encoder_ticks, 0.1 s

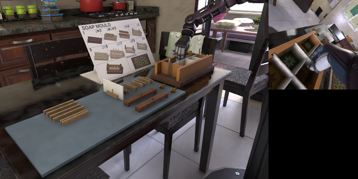R joints 91 128 -123 96 132 -50 -97, 152 -492 847, 4 -3 -100, 79 62 2, 16, tips 13 25 104, 18 54 105, 4 53 105, -10 54 102, -23 56 92. Torso joints 672. Base. Camera 719 471 1166, -27 -87 -42, -96 30 -1
3079,3500,651,3146,3547,1480,944,16,13,25,104,18,54,105,4,53,105,-10,54,102,-23,56,92,672,0,0,2048

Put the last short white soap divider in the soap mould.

3051,3502,695,3172,3543,1475,977,20,13,23,104,18,56,105,4,55,105,-10,56,103,-23,58,92,672,0,0,2048
